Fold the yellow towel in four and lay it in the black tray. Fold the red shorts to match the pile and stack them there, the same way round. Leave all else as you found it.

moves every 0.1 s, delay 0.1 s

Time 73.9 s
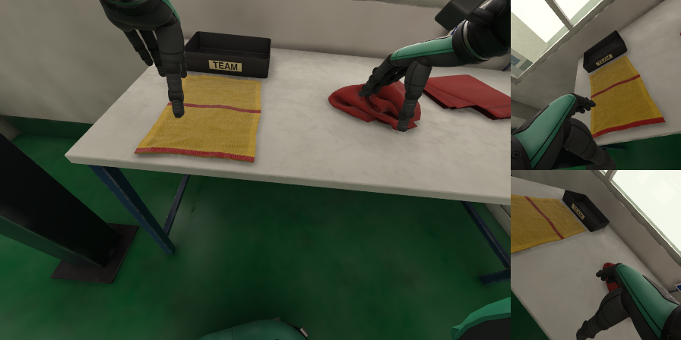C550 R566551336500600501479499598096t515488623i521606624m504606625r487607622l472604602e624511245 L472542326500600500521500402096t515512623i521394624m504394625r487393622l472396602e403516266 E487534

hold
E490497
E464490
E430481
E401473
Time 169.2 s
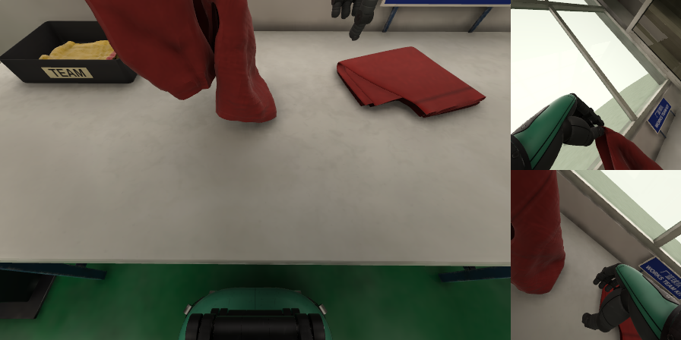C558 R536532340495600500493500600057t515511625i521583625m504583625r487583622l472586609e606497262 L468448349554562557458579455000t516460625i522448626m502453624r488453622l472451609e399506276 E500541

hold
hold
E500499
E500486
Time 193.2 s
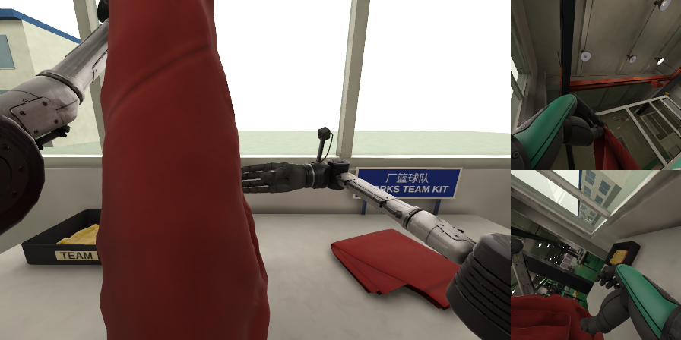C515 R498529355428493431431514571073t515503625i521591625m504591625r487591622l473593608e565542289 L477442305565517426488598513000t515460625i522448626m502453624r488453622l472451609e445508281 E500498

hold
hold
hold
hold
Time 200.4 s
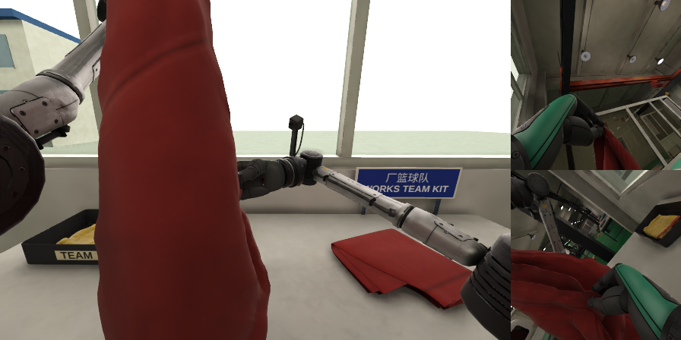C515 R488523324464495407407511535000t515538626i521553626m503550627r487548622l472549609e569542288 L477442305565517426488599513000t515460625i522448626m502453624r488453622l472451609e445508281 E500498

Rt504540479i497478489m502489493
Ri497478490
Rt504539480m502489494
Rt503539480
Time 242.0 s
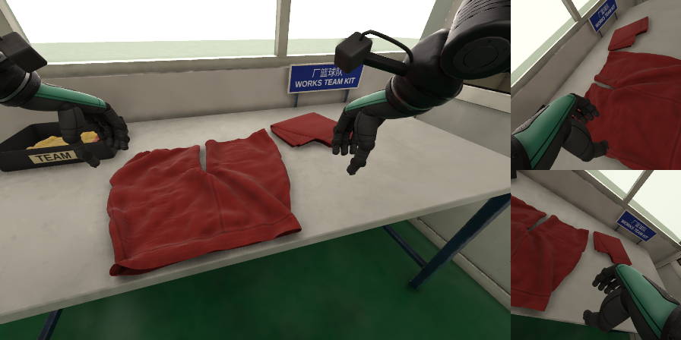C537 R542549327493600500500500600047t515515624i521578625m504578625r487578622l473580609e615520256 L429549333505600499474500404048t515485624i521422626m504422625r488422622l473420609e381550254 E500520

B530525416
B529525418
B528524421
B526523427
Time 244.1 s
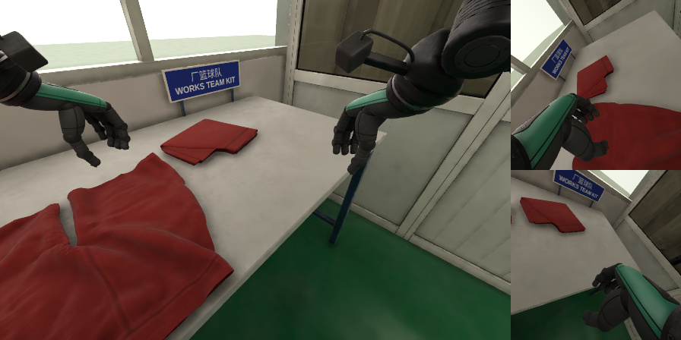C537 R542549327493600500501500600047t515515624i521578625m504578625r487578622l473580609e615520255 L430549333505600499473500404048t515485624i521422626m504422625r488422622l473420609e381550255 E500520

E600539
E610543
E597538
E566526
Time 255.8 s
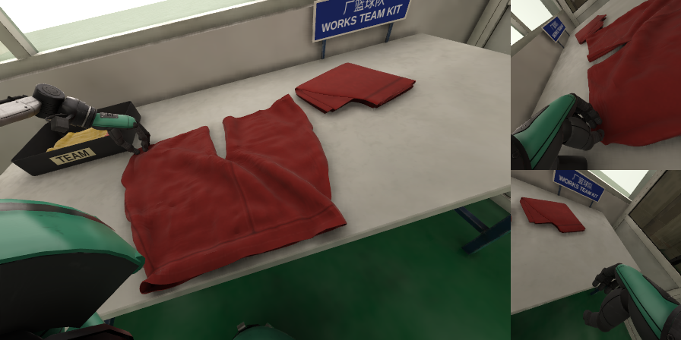C546 R589545292494600504553500585047t515515624i521578625m504578625r487578622l473580609e613516193 L396586370502600498414501448008t515465625i521441625m505441625r488441622l472439609e382521281 E533533

hold
Lm499499500
Lt499503500i501501500
Rt500498500i500502500m500502500r500503500l500502500 Lt499504500i501500500m499497501r500499500l500499500
R498500501 L499499500t499511500i501493500m499491501r500494500l500493500
R496501501500501500500l500502500 L499493500t499518500i500485500m499483501r500488500l500490500
R493502501 L501485500t499525499i500478499m500480499r500484500l500488501
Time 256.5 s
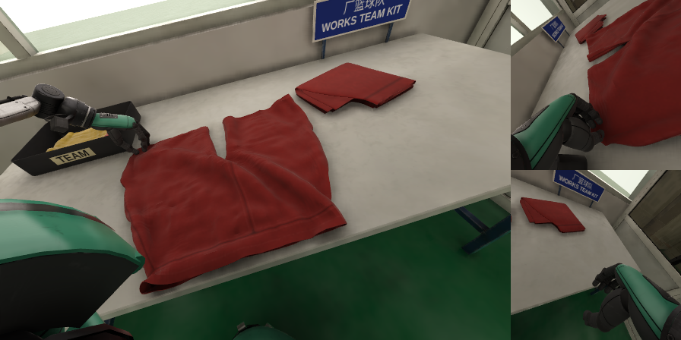C546 R589545292494600504553500585050t515514624i521579625m504579625r487580622l472582609e613516193 L396586370502600497414500448011t515466624i522441625m504440625r488439622l472437609e382521281 E533533

R491502500500502500500 L502477500t500524498i499482500m501483499l500485500
R489502500500502500500 L505474500t501509500i499491500m501492500r500489499l500488500
R487503501500503500500 L507473501t501500500m500498500
R484504501500504500500 L511474502500501500500t500494501m500501500
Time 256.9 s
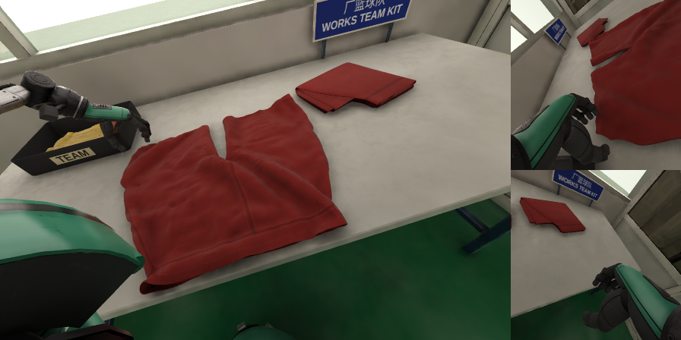C546 R586546292494600504555500583051t515514624i521580625m504580625r487581622l472583609e613515194 L397578370502600497414500448059t515493623i521419625m504418625r488423622l472420610e382520280 E533533

R483504502499505500500 L515475503r500499500
R483503502499505500500 L521477504500502500500
R483503501500504499500 L526478505
R482503501500504499500 L530480505
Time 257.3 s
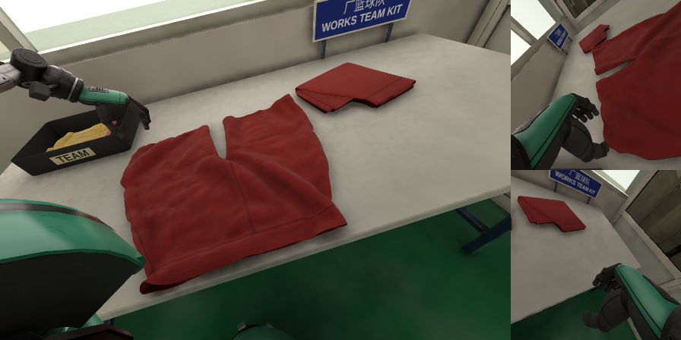C546 R579548293495600504560500580051t515514624i521580625m504580625r487581622l472583609e612514199 L403568371501600497414500450053t515487624i521419625m504419625r488419621l472418609e383518280 E533533

R481503502500505500500 L532481505500501499500
R481503502499505500500 L534484506500502499500
R481504502499505500500 L535487508
R482504502500505499500 L534491508500502500500
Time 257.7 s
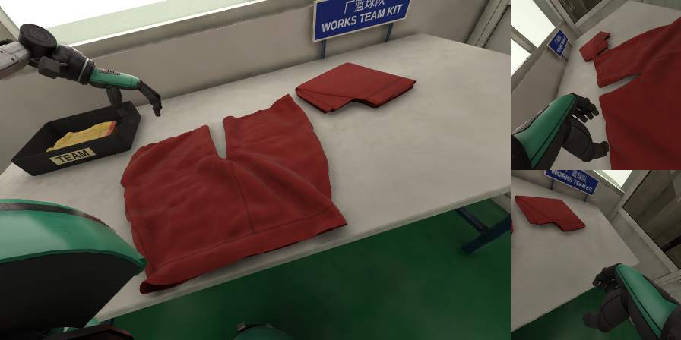C546 R572549294496600504565500576051t515514624i521580625m504580625r487581622l472583609e611511206 L415561373502600497413500451053t515487624i521419625m504419625r488419621l472418609e384519283 E533533

R483504502500504500500 L532494507
R483504502500504500500 L531497507500502500500
R483504502500505500500e491492517 L530499507
R483504502500505500500 L530500507500502499500
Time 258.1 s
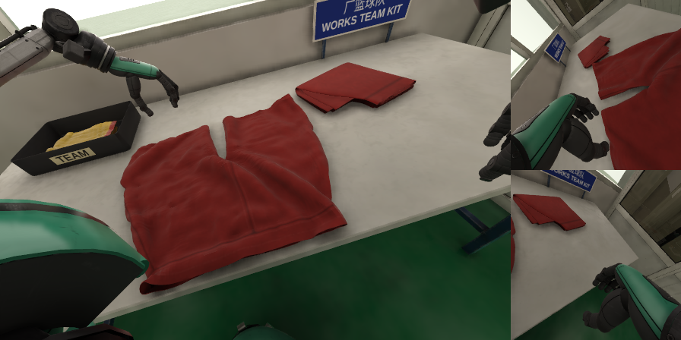C546 R565551295496600504570500571051t515514624i521580625m504580625r487581622l472583609e608509213 L429558375501600497412500453053t515487624i521419625m504419625r488419621l472418609e386523289 E533533

R483504502499504500500 L530500507500502499500
R483505502499504500500 L531500507500503500500
R483505502500505500500 L531500507
R484505502500505500500 L531500507500502500500
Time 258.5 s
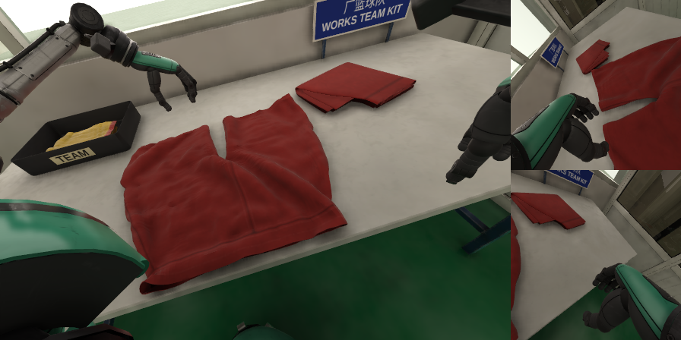C546 R558553296497600503575500567051t515514624i521580625m504580625r487581622l472583609e604507220 L441558378502600497410500456053t515487624i521419625m504419625r488419621l472418609e391531296 E533533

R484505502500504500500 L531500507500502500500
R483505502500504500500 L532499507500502500500
R483505502500505500500 L532500508500502500500
R484505503500505500500 L532500507501503500500
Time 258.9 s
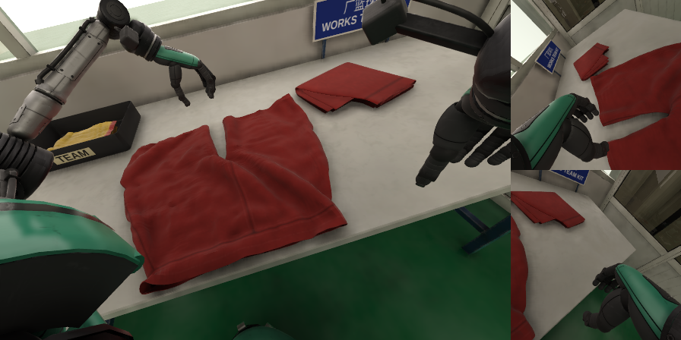C546 R551555297497600504579500562051t515514624i521580625m504580625r487581622l472583609e600505227 L453558381501600496409500458053t515487624i521419625m504419625r488419621l472418609e398539304 E533533

R484505503500504500500 L532500507
R484505502500504500500 L532500507500502500500
R484506502500505500500 L532501508500502500500
R484506503499505500500e484491513 L533501507500502500500
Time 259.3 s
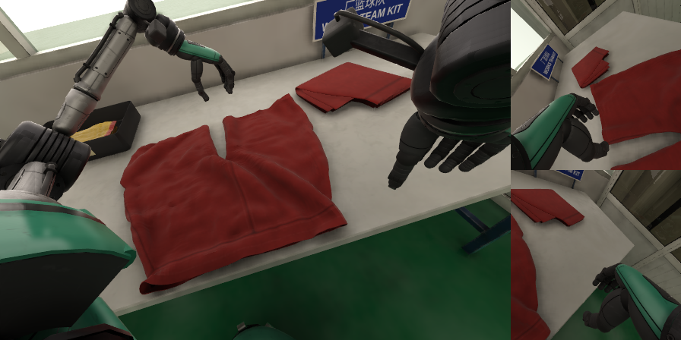C546 R544557298497600504583500556051t515514624i521580625m504580625r487581622l472583609e595505234 L466558384501600497408500461053t515487624i521419625m504419625r488419621l472418609e408543311 E533533

R484506503499504500500e482485510 L533501507501502500500
R484505503500504500500e481488511 L533501507501502500500
R484506502500505500500 L532500508501502500500
R485507502500505500500 L533501508500502500500
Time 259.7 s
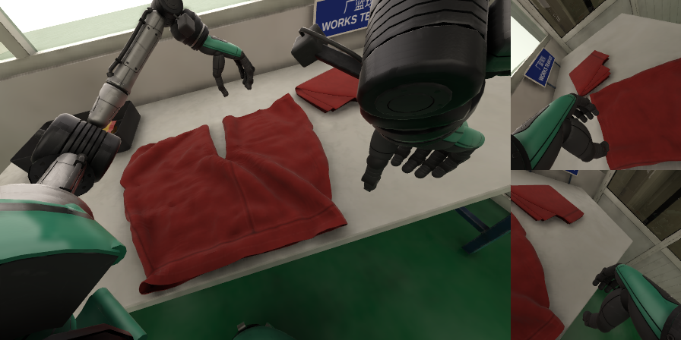C546 R538560299498600503586500551051t515514624i521580625m504580625r487581622l472583609e588501239 L480559387501600497407500464053t515487624i521419625m504419625r488419621l472418609e418545317 E533533

R485507503500504500500 L534501508500502500500
R485506503500504500500 L534502507500502500500
R484506502500504500500 L533501507501502500500
R485506502500504500500 L531501507501502500500
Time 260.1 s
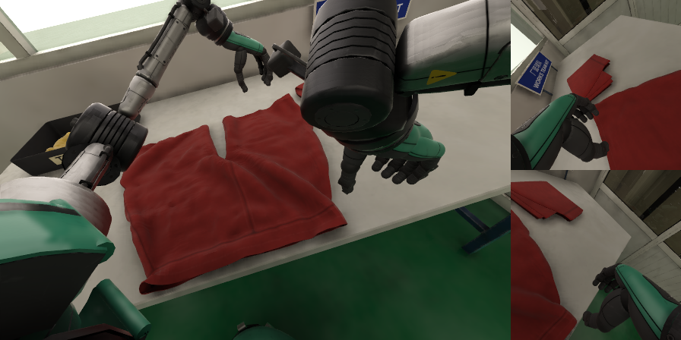C546 R532562300498600503589500545051t515514624i521580625m504580625r487581622l472583609e582501244 L493559390501600496406500466053t515487624i521419625m504419625r488419621l472418609e430544321 E533533

R487506502500504500500 L528501507
R491505502500503500500e489498506 L522501505500501500500
R494503501500502500500e490495503 L516501503
R496501501e492494501 L508500502
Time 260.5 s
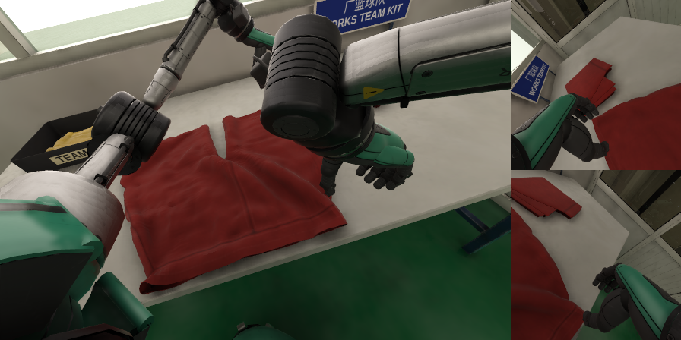C546 R527565301498600503591500540051t515514624i521580625m504580625r487581622l472583609e577502248 L505560393501600496405499468053t515487624i521419625m504419625r488419621l472418609e441542324 E533533

Re497499501 L503501500
R500499500500500500500
hold
R500500499
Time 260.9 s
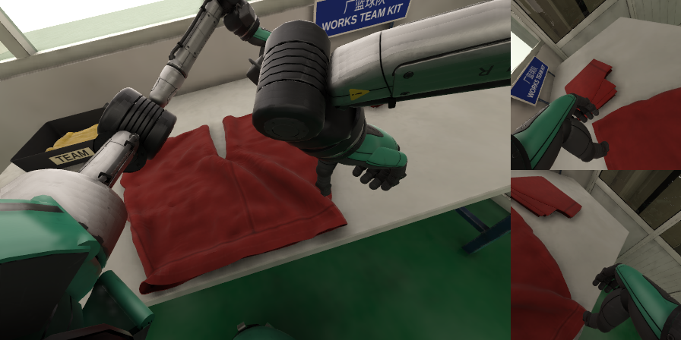C546 R526565302498600503592500539051t515514624i521580625m504580625r487581622l472583609e575501249 L507560393501600496405500469053t515487624i521419625m504419625r488419621l472418609e443542324 E533533

hold
L501500501
R499501499 L503501502
R497503498 L506503503501501500500
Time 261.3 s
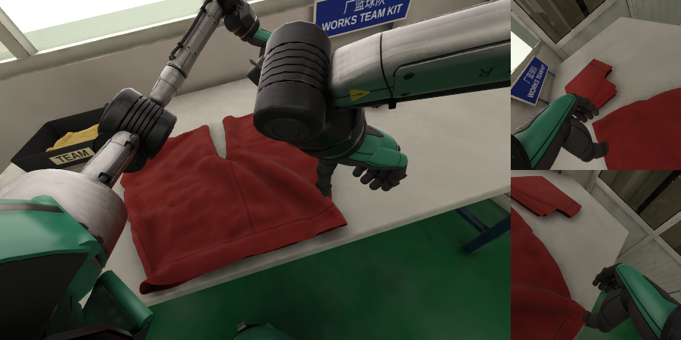C546 R526566302498600503592500539051t515514624i521580625m504580625r487581622l472583609e575501249 L507561394501600496405500469053t515487624i521419625m504419625r488419621l472418609e443542324 E533533

R496505497500501500500 L509506504
R495507497 L512508506
R495509497499501500500 L513510507500501501500
R494510497499501500500 L513512507
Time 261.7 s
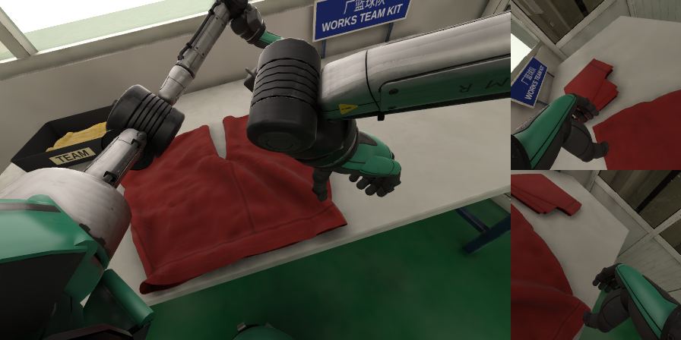C546 R524568301499600503592500539051t515514624i521580625m504580625r487581622l472583609e574501250 L511563396501600497405500470053t515487624i521419625m504419625r488419621l472418609e447541324 E533533

R495510497 L512514506501501501500
R495511497499501501500 L510514506501501501500
R496512497499501501500 L508514505501501501500
R497512497 L506514504
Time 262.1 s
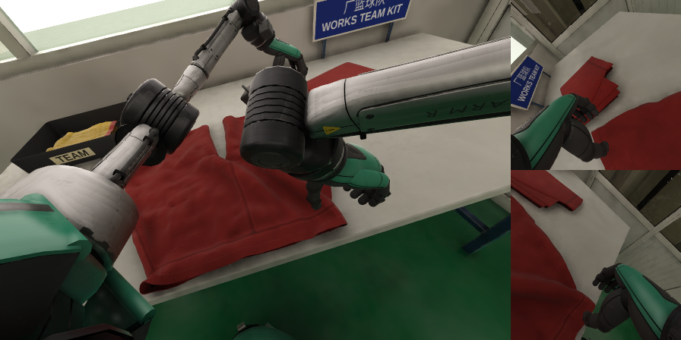C546 R522573300498600501593502537051t515514624i521580625m504580625r487581622l472583609e572503252 L516569398499600497404498471053t515487624i521419625m504419625r488419621l472418609e454540324 E533533

R498512498500501500500 L503516502501501500500
R498512498 L500516501
R498513499 L500517501
R498513499 L500517501
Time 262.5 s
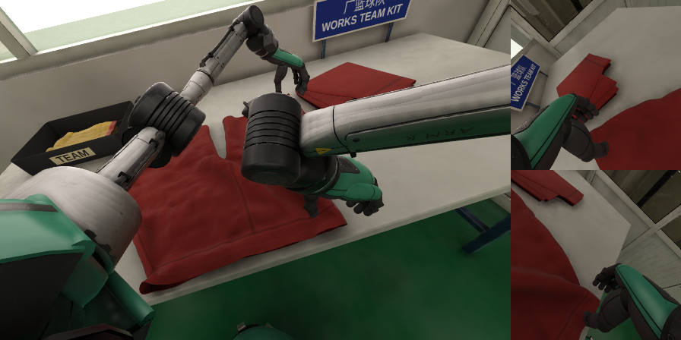C546 R521578299498600501593502536051t515514624i521580625m504580625r487581622l472583609e571506253 L517576399499600498404499472053t515487624i521419625m504419625r488419621l472418609e457542324 E533533

R499512499 L500516501
R499510499 L500513500
R499508499 L500510499
R500505500e500509503 L500507500
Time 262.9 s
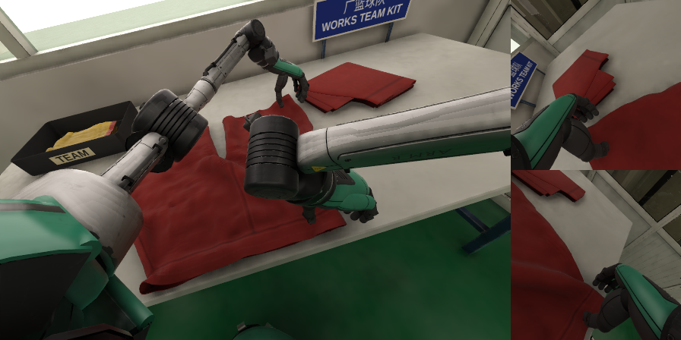C546 R520583299498600501593502536051t515514624i521580625m504580625r487581622l472583609e571508255 L517582400499600498404499472053t515487624i521419625m504419625r488419621l472418609e457544323 E533533

R500502500
hold
L500499499
hold
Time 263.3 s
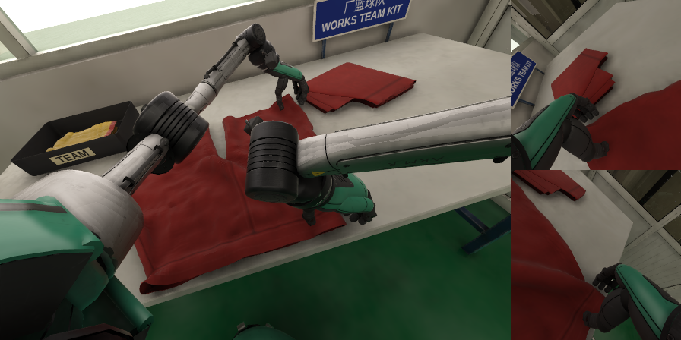C546 R520584299498600501593502536051t515514624i521580625m504580625r487581622l472583609e571510255 L517583400499600498404499472053t515487624i521419625m504419625r488419621l472418609e457545323 E533533

hold
R500502500 L500502500
R500505500 L500505500
R500506499e501507502 L500507500
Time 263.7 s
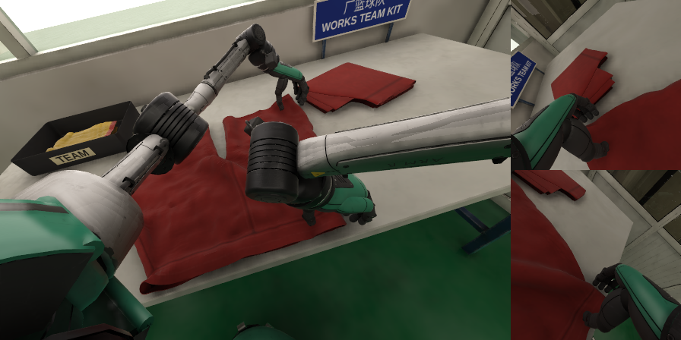C546 R520584299498600501593502536051t515514624i521580625m504580625r487581622l472583609e571510255 L517584400499600498404499472053t515487624i521419625m504419625r488419621l472418609e457545323 E533533

R500505499e503510502 L500506500
R500503500
R500501500 L500500499
hold
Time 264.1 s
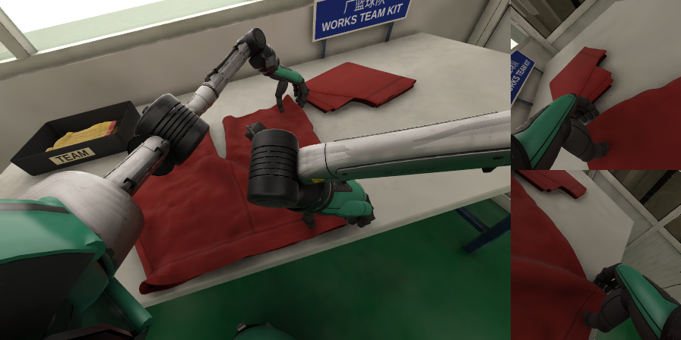C546 R520586299498600501593502536051t515514624i521580625m504580625r487581622l472583609e572513256 L517586400499600498404499472053t515487624i521419625m504419625r488419621l472418609e457546323 E533533

hold
R500501500 L500501500
R500502500
L500501500
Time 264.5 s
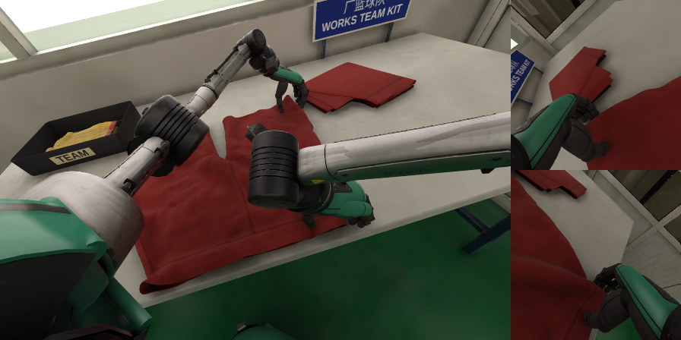C546 R520586299498600501593502536051t515514624i521580625m504580625r487581622l472583609e572513256 L517586400499600498404499472053t515487624i521419625m504419625r488419621l472418609e456547323 E533533

L500500500
hold
Rt500499501
hold
R500501500 L500501500
R500502500 L500502500t501500500
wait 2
R499502499t500505500i500495501m500496501r500495500l500495500e499506502 L499502500t500495500i500505500m500505500r500505500l500504500
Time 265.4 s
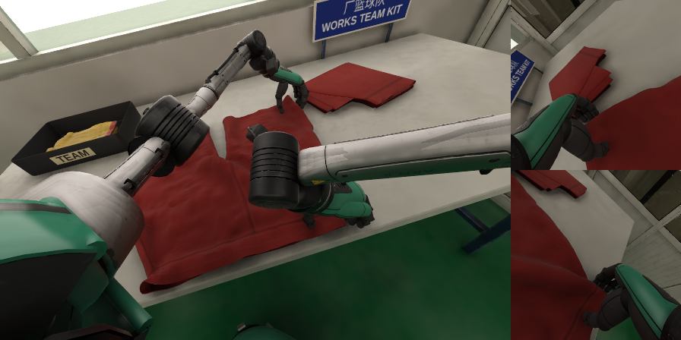C546 R521587299497600501593502536051t515514625i521580625m504580625r487581622l472583609e572514256 L517587400499600498404499472052t515487624i521419625m504419625r488419621l472418609e457547323 E533533

R498502499i500495500e501508502
Ri500495500m500495500r500495500l500495500e502510502 L498502499r500505500l500504500
R499502500t500505500i500494500m500494500r500494500l500495500 L498502499t500496500i500505500m500504500r500505500l500504500
R499502500m500494500r500494500l500495500e499507502 L498502500t500496500i501505500m500504500r500505500l500504500
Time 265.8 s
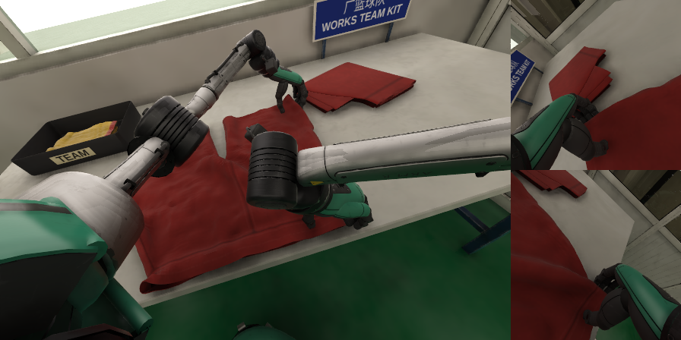C546 R520587299497600501593502536044t515516625i521575625m504576626r487576622l472578609e572516257 L517586400499600498404499472045t515484624i520423625m504424625r488424621l472421609e456547323 E533533

R499502499t500505500i500495500m500495500r500494500l500495500 L498502500t501496500i500505500m500504500r500505500l500504500
R499502499t500506500i500494500m500494500r500494500l500495500 L498502500t500496500i500505500m500504500r500505500l500505500
R499502500i500494500m500494500r500494500l500495500 L498502500t500496500i500505500m500504500r500505500l500505500
R498502500t500506500i500494500m500494500r500494500l500495500e498505502 L498502500t500496500i500505500m500504500r500505500l500505500
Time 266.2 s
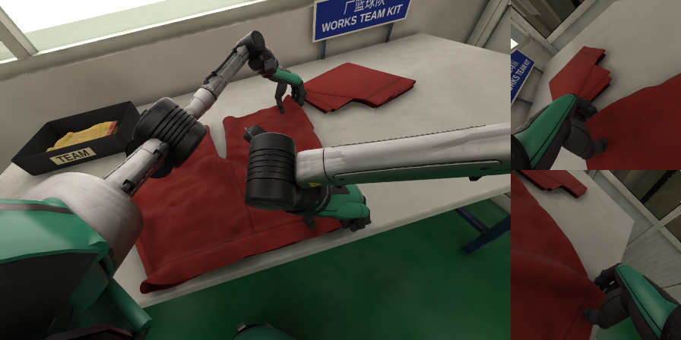C546 R519587298497600501593502536035t515519625i521569626m504570626r487569622l472572609e572518257 L516587400499600498404499472037t515480624i521429625m504428625r488430621l472426609e455548323 E533533

Rt500507500i500494500m500494500r500494499l500495500e500509502 L498502500t500495500i500505500m500504500r500505500l500505500
R499502499t500508500i500494500m500494500r500494499l500495500 L498502500t500495500i500505500m500504500r500505500l500505500
R499502499t500508500i500494500m500494500r500494500l500495500e500510502 Lt500495500i500505500m500504500r500505500l500505500
Rt500509499i500493499m500494499r500495500l500495500e499509502 L498502500t500495500i500505500m500504500r500505500l500506500
